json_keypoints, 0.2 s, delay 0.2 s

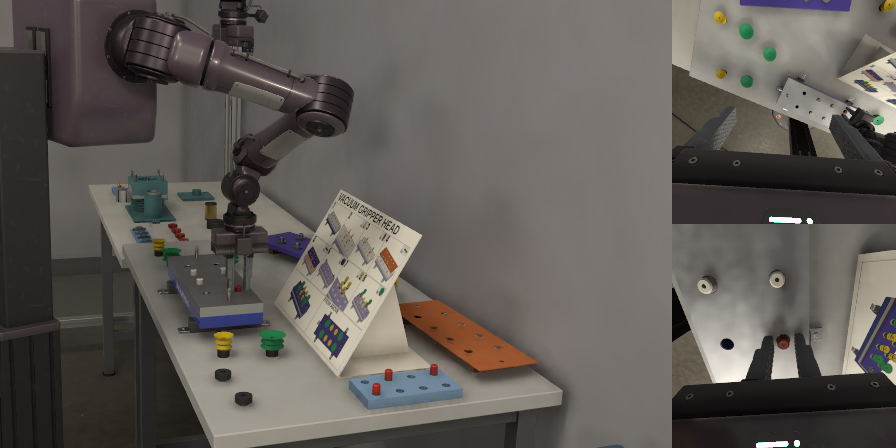R 323 -105 84, 0 0 -100, 94 -33 0, 24. L 487 183 494, 0 0 -100, 0 -100 0, 110. Base. Camera -649 -1555 640, 63 74 -23, 77 -64 4
{"right": {"points": [323.3, -104.8, 203.9, 302.2, -97.7, 84.0, 343.5, -112.0, 83.9]}, "left": {"points": [487.6, 182.8, 613.7, 487.4, 117.8, 493.7, 487.3, 247.8, 493.7]}, "base": [0.0, 0.0, 0.000]}

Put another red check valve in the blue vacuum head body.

{"right": {"points": [322.0, -112.1, 229.7, 301.5, -105.7, 109.6, 342.6, -120.4, 109.7]}, "left": {"points": [487.5, 183.1, 613.8, 487.2, 118.2, 493.7, 487.2, 248.2, 493.8]}, "base": [-0.2, -0.2, 0.000]}
